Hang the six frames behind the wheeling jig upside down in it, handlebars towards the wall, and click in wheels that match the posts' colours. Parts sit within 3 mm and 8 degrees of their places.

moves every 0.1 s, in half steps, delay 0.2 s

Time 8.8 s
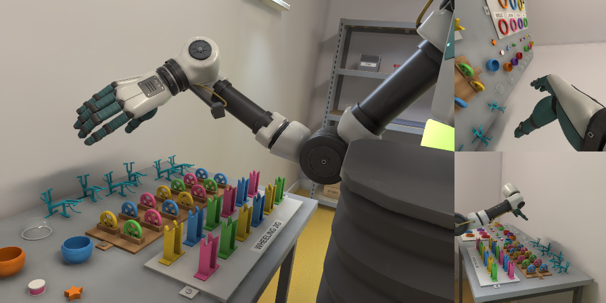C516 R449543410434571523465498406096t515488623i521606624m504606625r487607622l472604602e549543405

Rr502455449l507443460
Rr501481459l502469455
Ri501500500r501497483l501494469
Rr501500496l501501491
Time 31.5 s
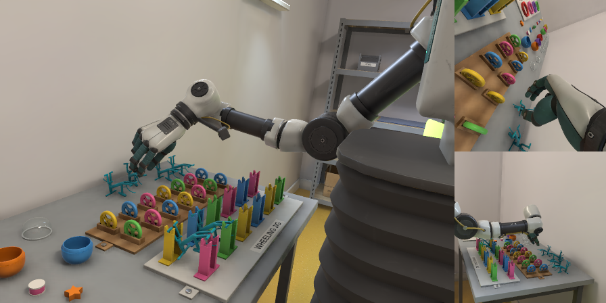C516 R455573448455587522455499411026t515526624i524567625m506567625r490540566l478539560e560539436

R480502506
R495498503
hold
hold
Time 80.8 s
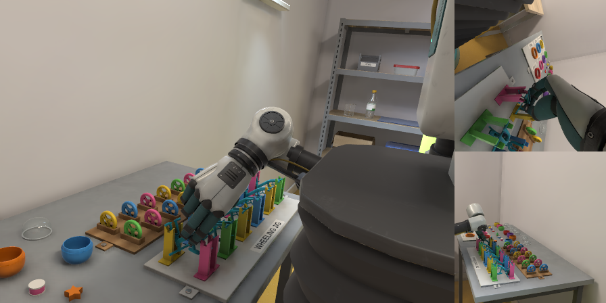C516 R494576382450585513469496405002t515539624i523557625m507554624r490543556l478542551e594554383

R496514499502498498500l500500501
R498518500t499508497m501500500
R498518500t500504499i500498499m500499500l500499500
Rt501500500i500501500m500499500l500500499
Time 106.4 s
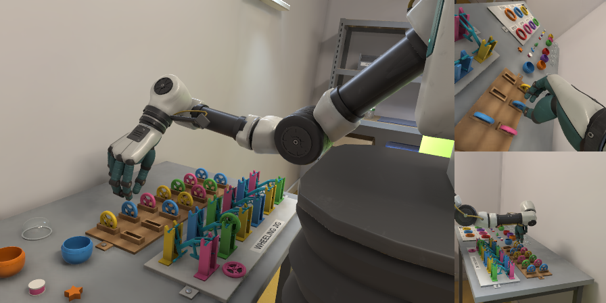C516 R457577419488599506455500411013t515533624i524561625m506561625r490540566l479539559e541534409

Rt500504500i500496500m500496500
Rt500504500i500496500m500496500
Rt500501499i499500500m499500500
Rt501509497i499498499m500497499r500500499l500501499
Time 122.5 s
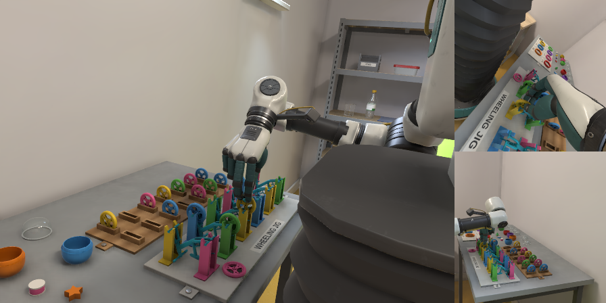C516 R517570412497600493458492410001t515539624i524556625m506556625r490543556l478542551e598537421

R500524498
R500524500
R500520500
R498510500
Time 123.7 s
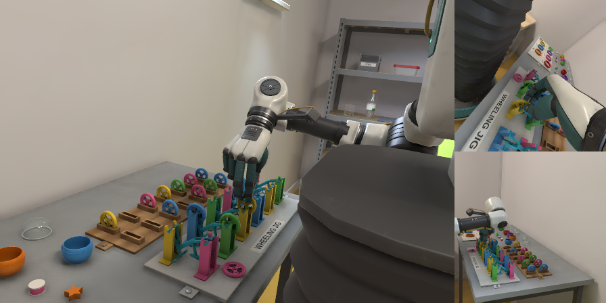C516 R517569412497600493458493410001t514539624i524556625m506556624r490543556l478542551e598537421

R498498500
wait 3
R498484498
R498472498
R500468498
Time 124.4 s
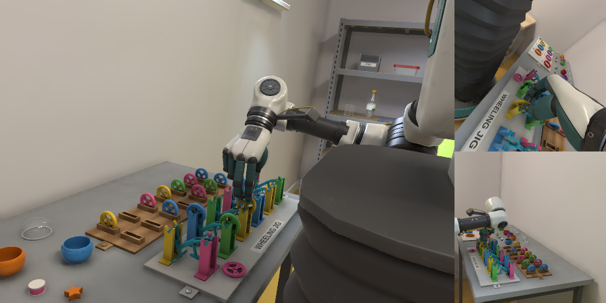C516 R517569413497600493458493410001t514539624i524556625m506556624r490543556l478542551e598537421

R500472498
R500480498
R498488498
hold
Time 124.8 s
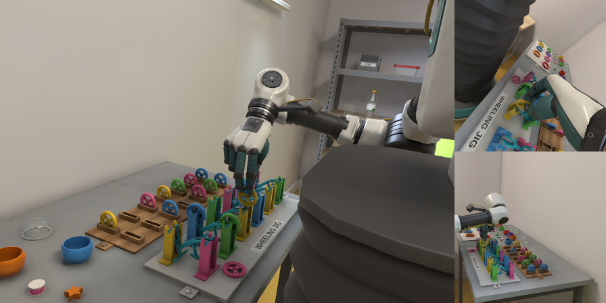C516 R517564412497600493458493410001t514539624i524556625m506556624r490543556l478542551e598535423

hold
hold
R500508498498504500500t503524490i498488495m499488495
R500516498498508502500
R500524498498508502500i497488495
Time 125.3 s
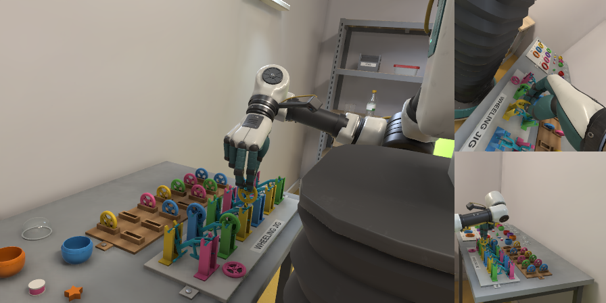C516 R517563412497600493458493410001t514539624i524556625m506556624r490543556l478542551e597535423

R500526498
R500530498
R498528498
R498526498
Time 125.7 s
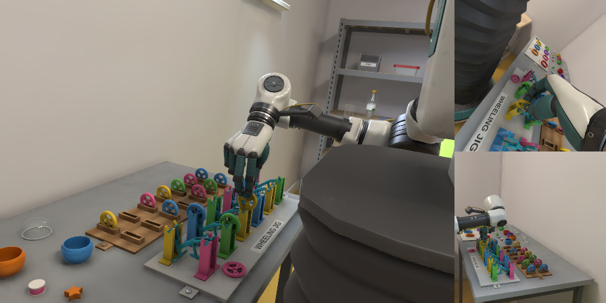C516 R517567412496600492454491412001t514540624i523556625m507556625r490543556l478542551e600535422

R498522498
R500520498
R500526498
R500526500
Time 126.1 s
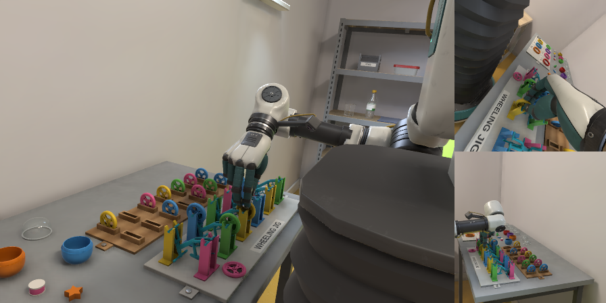C516 R517572412495600492454490412001t514540624i523556625m507556625r490543556l478542551e600537420

R500524500
R500512500
R500500500
R500488500
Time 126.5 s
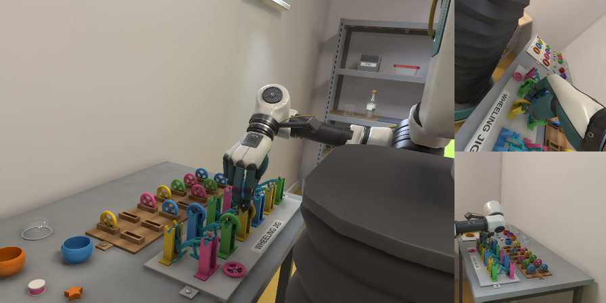C516 R517572412495600492455490411001t514540624i523556625m507556625r490543556l478542551e600537419

R500478498
R498478498
hold
hold
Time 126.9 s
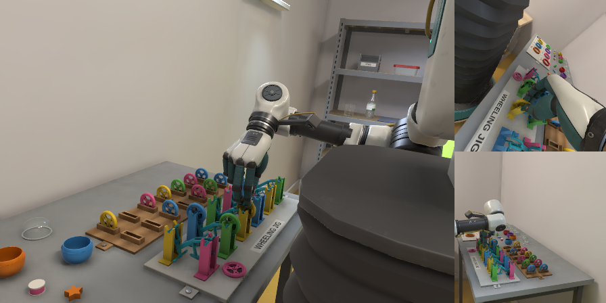C516 R517571412496600492454491412001t514540624i523556625m507556625r490543556l478542551e600537420

R500496498
hold
hold
hold
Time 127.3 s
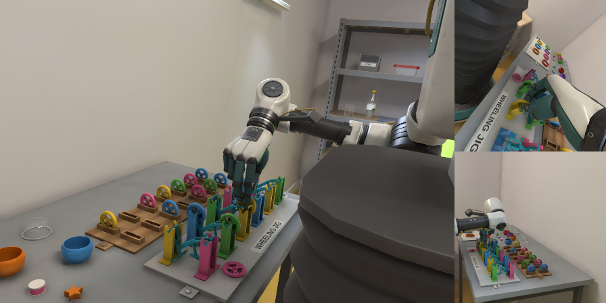C516 R517569412496600492454491412001t514539624i523556625m507556625r490543556l478542551e600536421

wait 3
R498508498
R498516498t503519493i499491497m499491496
R498514498t501506498i500497499m500497499
Rt500499500i500501500m500501500
Rt500497500i500503500m500503500
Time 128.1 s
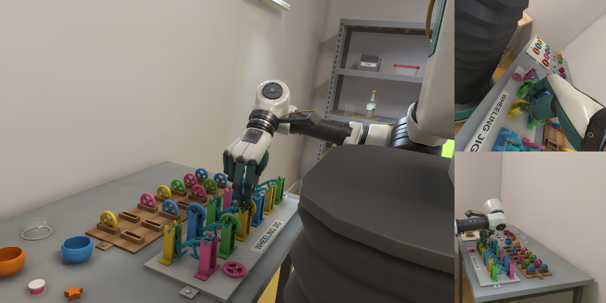C516 R517571412496600492454491412001t514539624i523556625m507556625r490543556l478542551e600537420

R500498498t500495500i500505500m500505500
Rt500493500i500507500m500506500r500498504l501498503
Ri500504500m500504500r500499503l500499503
Rt500497500r500498507l500499504
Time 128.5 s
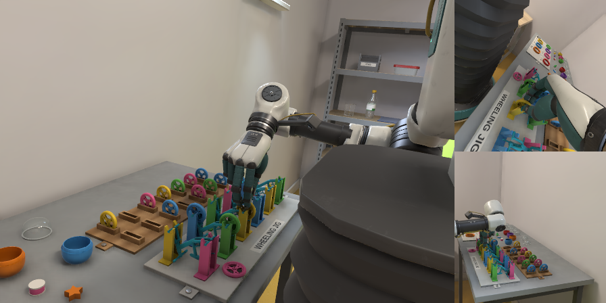C516 R517572412496600492454491412008t515536624i524559625m507559625r490543556l478542551e600537420

Rr500500504l500499502
Rr500500504l501498504
Rr500500502
Rr500500502l501499503
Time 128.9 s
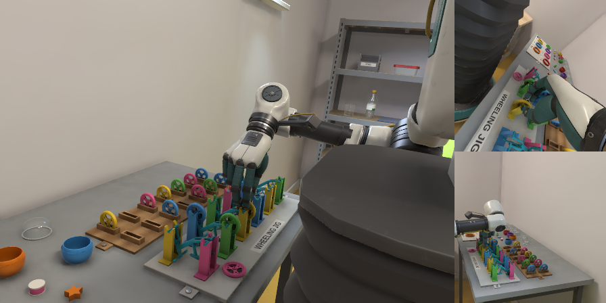C516 R517572412496600492454491412017t514531624i524563625m507563625r490541562l478541555e600537420

Rr500500502l500500502
Rr500500502
R492482507502500500500r500499501l500500501
R481456520503500503500
R462448543507500508500
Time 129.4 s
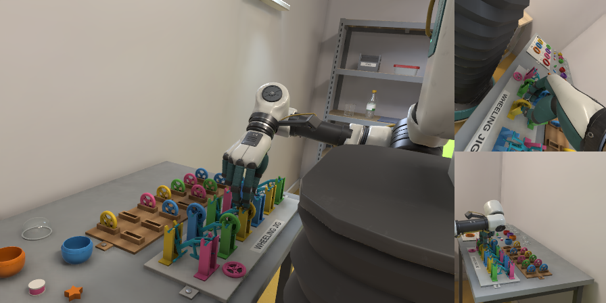C516 R517572412496600492454491412017t514531624i524563625m507563625r490541565l479539559e600537420

R440468567510500510500
R426492582511500513500
R418504590513500513500
R420510591513500513500
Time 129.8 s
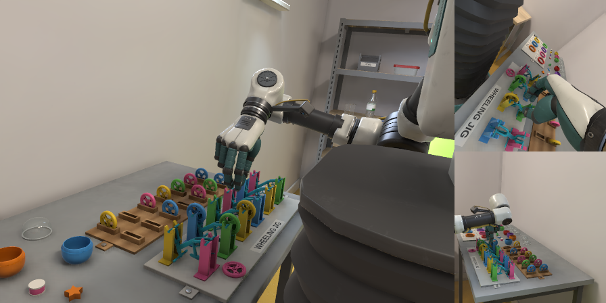C516 R511565420492600496455492411017t514531624i524563625m507563625r490540566l479539559e593535424

R423514589515500514500
R423520587515500516500
R423526589515500516500
R431526579513500513500
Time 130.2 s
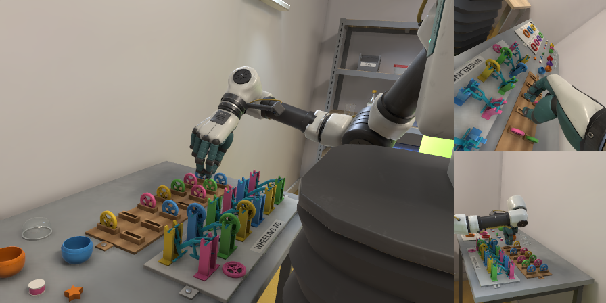C516 R495567439483599504455496411017t514531624i524563625m507563625r490540566l479539559e577534426

R442522567512500511500
R461514545510500508500
R480508524
R494502509503502503500
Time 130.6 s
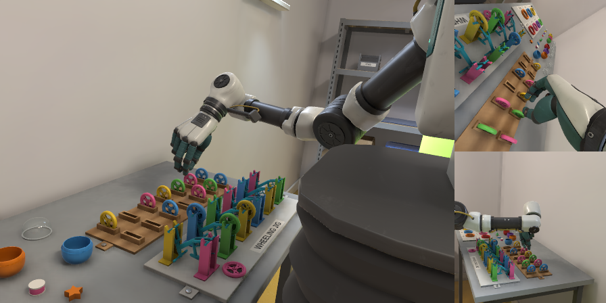C516 R481572455475596511456499410017t514531624i524563625m507563625r490540566l479539559e562529428

hold
R500496498
hold
hold
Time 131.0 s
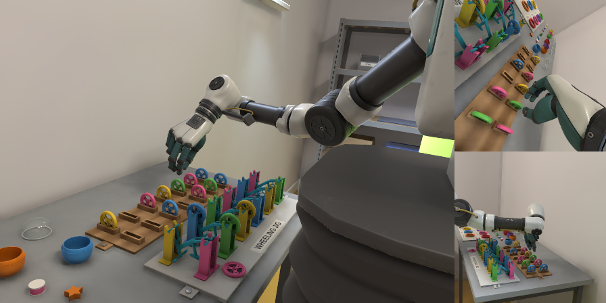C516 R478573459473595514455500411017t514531624i524563625m507563625r490540566l479539559e559528428

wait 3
R501496496
hold
hold
R503512497
R503528497t501505500i500495500m500495500
R503538497
R501534496t500505500i500495500m500495500
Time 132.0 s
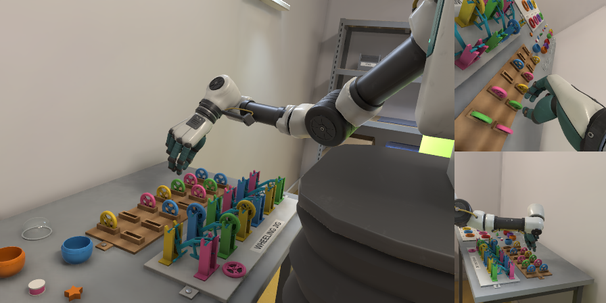C516 R478573458473595514455500411017t514531624i524563625m507563625r490540566l479539559e559528428

R501520496t500504500i500495500m500494500
Rt500504500i500495500m500495500
Rt500502500i500494500m500494500
Rt500504499i500498499m499498499
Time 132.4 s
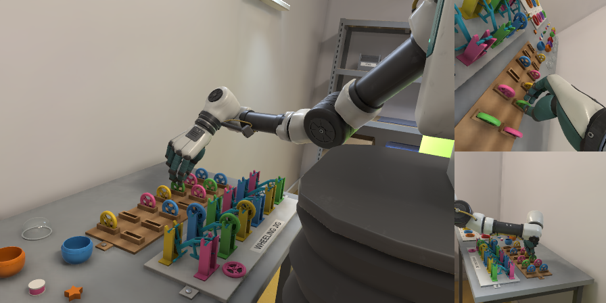C516 R478581458473595514455500411006t515536624i524557626m507557626r490540566l479539559e559529427

Rt501512496i499496498m499496497r500500498l500501499
Rt502519493i498494497m499493496r500500497l501500497
Rt502520492i498492496m499492495
Ri498490496m499490495r500500497l501501497
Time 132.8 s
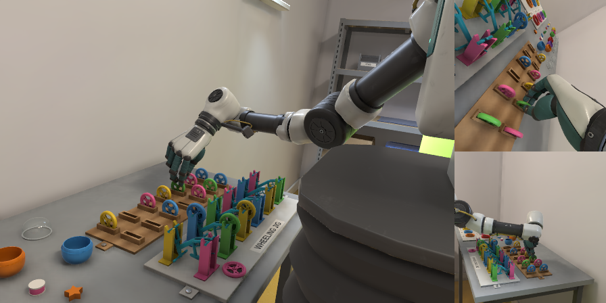C516 R478581458473595514455500411003t515536625i524555626m506555626r490540565l479539559e559529427

Rr500500497l501500497
hold
Rr500500497l500500498
R502478498
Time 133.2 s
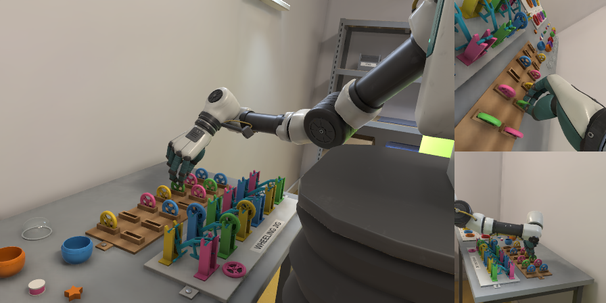C516 R478581458473595514455500411002t515538624i524555625m506555625r490540561l479540555e559529427

R502444498
R506412493r500501498l500501498
R510394484498498498500
R521404460495498493500t502513495i498495498m500492496
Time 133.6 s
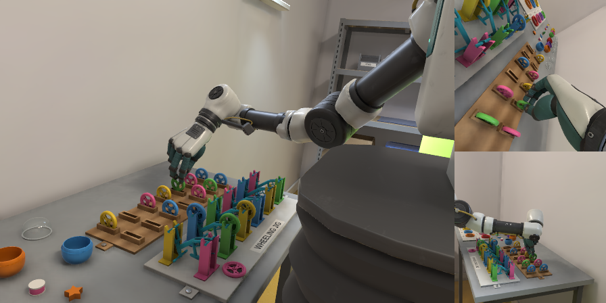C516 R478577458473595514455500411001t515538624i524555625m506555625r491540559l479540553e559529427

R538430433490500488500r499501499l500501499
R551464409485500482500
R559484398484500480500r499501499
R562494397484498480500r500501499
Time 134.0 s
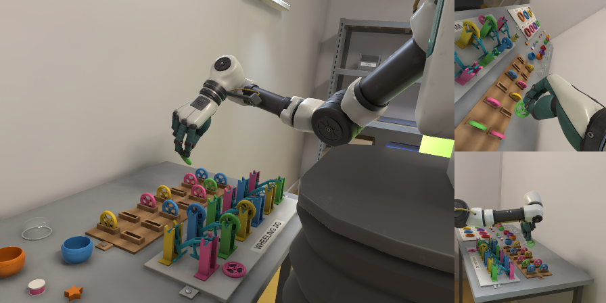C516 R482560452476596511455499410000t515544622i523551624m506554625r490541557l479541551e564528429

R562498397484498480500
R554498405485498482500r500501499
R545500420487500485500
R531500443490500488500
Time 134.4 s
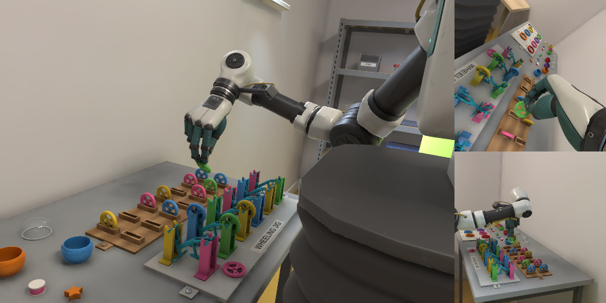C516 R494558432489599502456496410000t515544622i523552624m506554625r490542556l478541551e573534426

R517498469
R507496485
R501498494498500500500
hold
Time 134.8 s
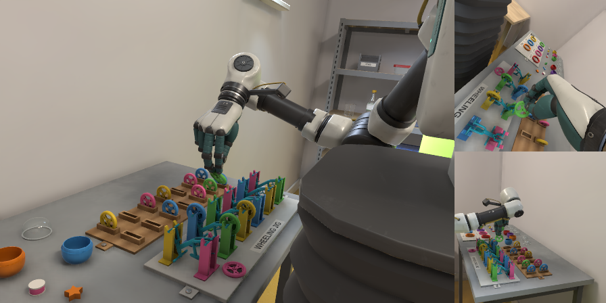C516 R501558420497600495456494411000t515544622i523552624m506554625r490543556l478541551e578537422

R500498498
hold
hold
R489490495498494508500
R477484491497488516500
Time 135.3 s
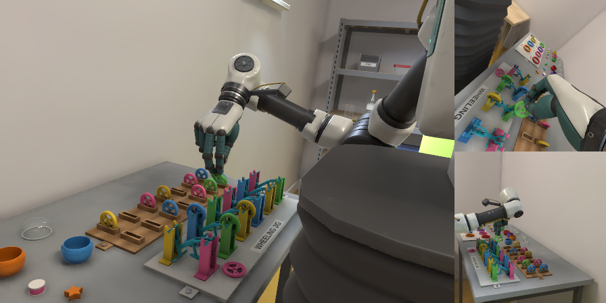C516 R502558420497600494456494411000t515544622i523552624m506554625r490543556l478541551e578538422

R468486487495484521500
R464492486494480525500
R460498487496480528500
R460502487495478530500
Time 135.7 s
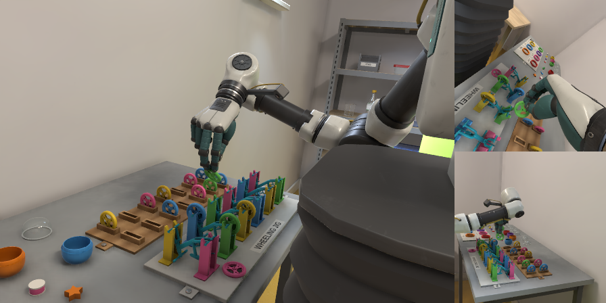C516 R498557418489599492462488408000t515544622i523552624m506554625r490543556l478541551e576538421

R460508487493480529500
R460512487493480529500
R460522487493480529500
R460532485496478528500
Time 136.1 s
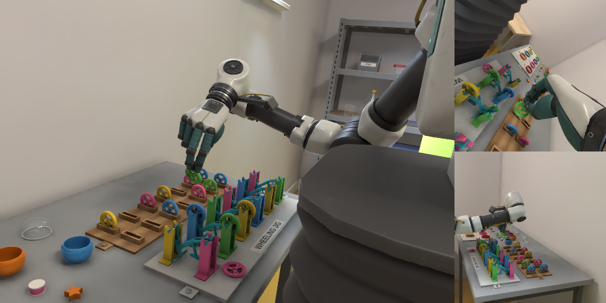C516 R489557416472595485479479405000t515544622i523552624m506554625r490543556l478541551e570540418

R460546485496478528500
R462552487494478527500
R468548489495482523500
R475536492496488518500
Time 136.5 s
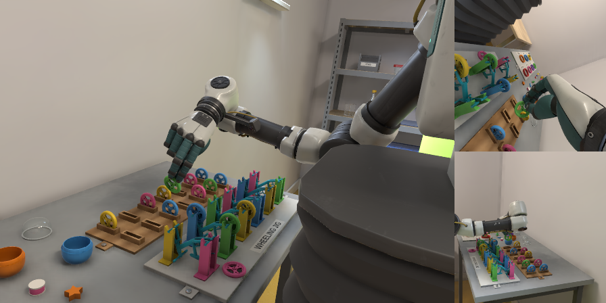C516 R481564414457588477497473404000t515544622i523552624m506554625r490543556l478541551e564541414

R485520495499492512500
R495508495
hold
R500498498
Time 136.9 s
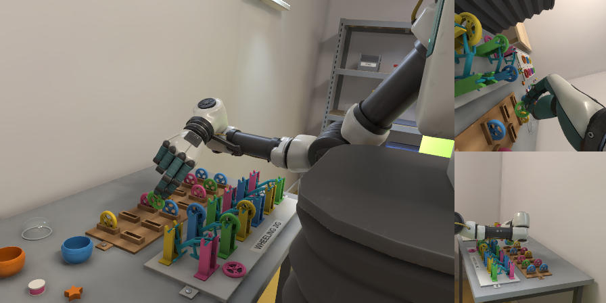C516 R475572412449581469510470405000t515544622i523552624m506554625r490543556l478541551e559541411

hold
hold
hold
R503512497498502502500
R503528497496506501500
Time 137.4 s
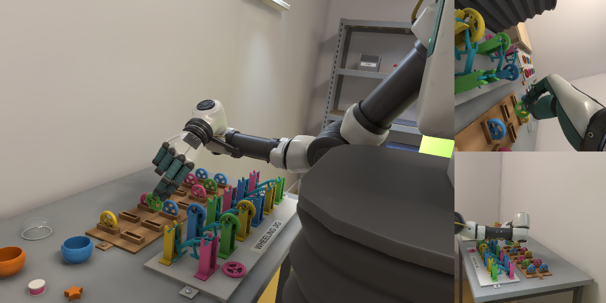C516 R475572412449580469511471405000t515544622i523552624m506554625r490543556l478541551e558541411

R503536497
R500528498498502500500
R500522498
R500518498
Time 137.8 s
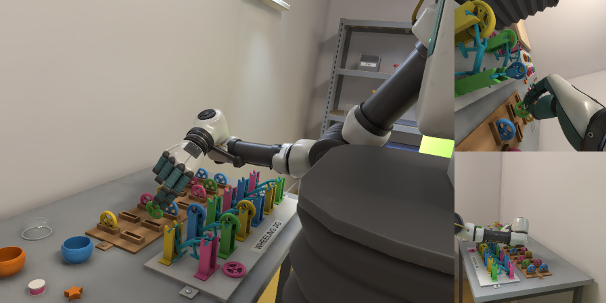C516 R475577412448579469508469405000t515544622i523552624m506554625r490543556l478541551e559542410

Rt501505498i500499499m500496497r500499502l500500501
Rt501493501i500507500m500504499r500498507l501498505
Rt501484503i501512501m500509500r500498506
Rt500484502i501512501m500510500l501498507
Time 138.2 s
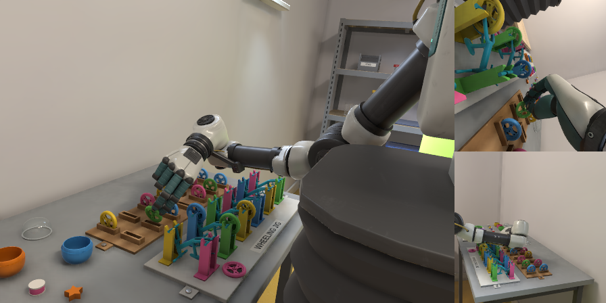C516 R475580411447579469509468406000t514545622i523553624m506556626r490542557l478541551e558542410

R500502498i501510501m500507500r500500502
Rt500495500i500504500m500504499r500500502l500500503
Ri499500500r500500502
Ri500499500m500499500r500500502
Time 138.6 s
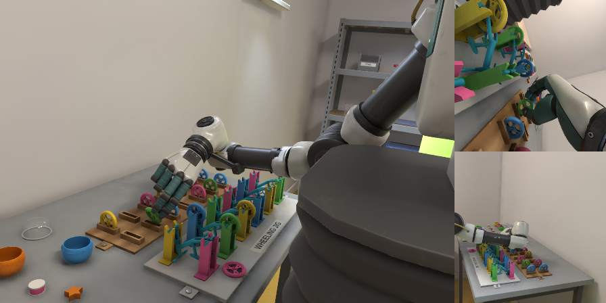C516 R475581412448579469508468406022t515529624i524566625m506567625r490540563l479539559e558542410

Ri500499500r500500502
hold
Rm500499500
hold
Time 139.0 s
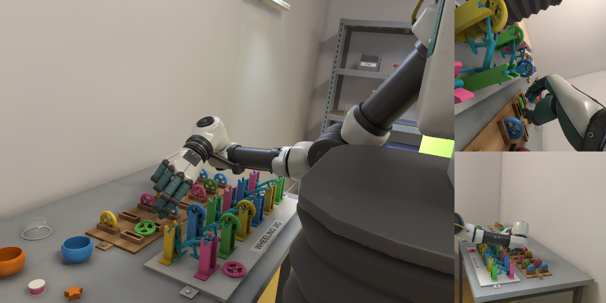C516 R475581412448579469508468405023t515528624i524566625m506566625r490540565l479539559e558542410

hold
R500476498
R500458498
R500446498
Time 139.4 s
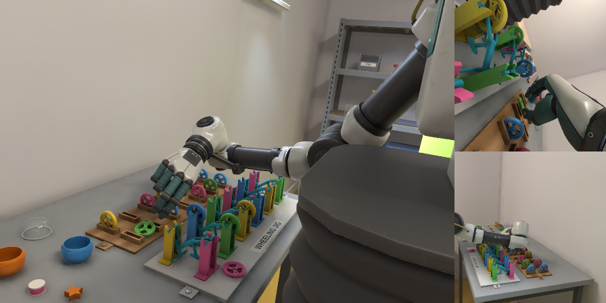C516 R475581412448579469508468406022t515528624i524566625m506566625r490540566l479539559e558542410

R503452497
R502468498
hold
R500496498
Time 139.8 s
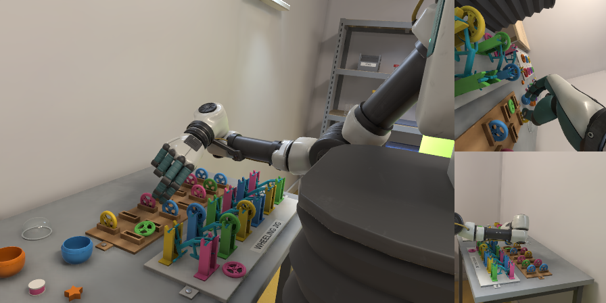C516 R475572412448579469508469405022t515528624i524566625m506566625r490540566l479539559e559542411

hold
hold
R502496502504508493500t500502500i500499500m500499500
R502496511508516483500t501508498i499496499m500497499r500500499l500500499
R504498517511522478500t500502500i500499500m500499500r500499500l501500500
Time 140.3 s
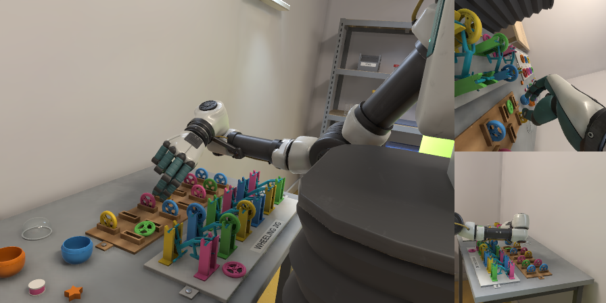C516 R475571412448580469508468405022t515528624i524566625m506566625r490540566l479539559e559542411

R504498519512524476500t501508498i499496499m500496499r500500498l500500499
R504498519512526474500t500499500i500501500m500500501r500500501l500500501
R504498519514526472500t500506498i500497499m500496499r500501499l500500499
R504498519514526472500t499498501i500501500m501500500r500500501l500500501
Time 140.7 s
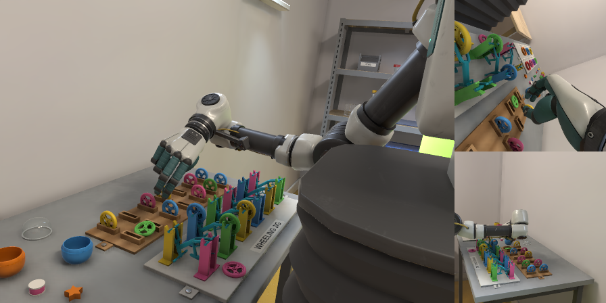C516 R476572416457588482490475404013t516534623i523562625m506563624r490540565l479539559e561542412

R502498519514526474500t500505499i500497500m500497499r500500498l500500498
R502498521512526474500t501510497i499495499m500495498r500500497l501500497
R502498519512524474500t500498501i500502501m500500501r500500501l500500501
R502498517511520478500t499492502i501503501m500503501l500500502
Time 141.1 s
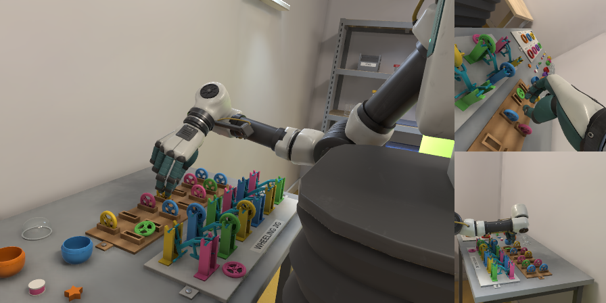C516 R477573421472596496469488406009t516537623i523561624m506561624r490540564l479539558e562541414

R502498511510516484500t499490503r500500502l500500502
R501498506507510489500m500502501r500500501l500500501
hold
R502496498500502498500
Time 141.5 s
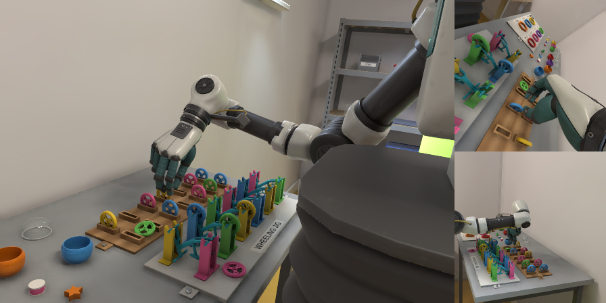C516 R478573425486599506456499410015t515532624i524563625m506562625r490540565l479539559e560540414

hold
hold
hold
R500512498
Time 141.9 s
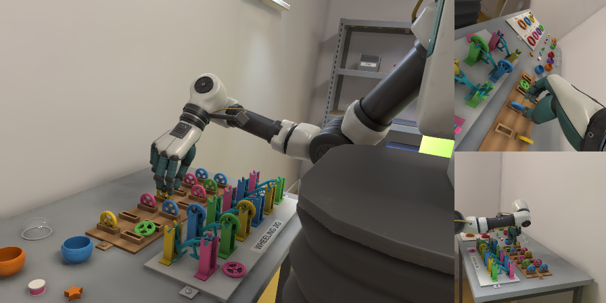C516 R478573425488599506455500411016t515531624i524563625m506563626r490540566l478539560e560540414

R500528498t500505500i500495500m500494500
R501538496
R503536497t500505500i500495500m500494500
R502522498t500504500i500495500m500494500
Rt500504500i500495500m500494500
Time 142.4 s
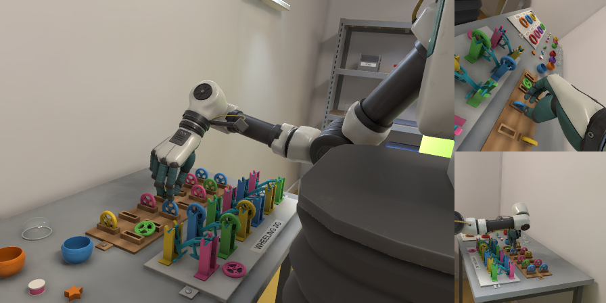C516 R478578425488599506455500411009t515534624i524559625m506558626r490540566l478539560e560540413

R500498498t500499500i500495500m500499499
Rt500504498i499498499m500497498
Rt501513496i498496498m499495497r500500498l501500498
Rt502520493i498494497m499491496r500500497
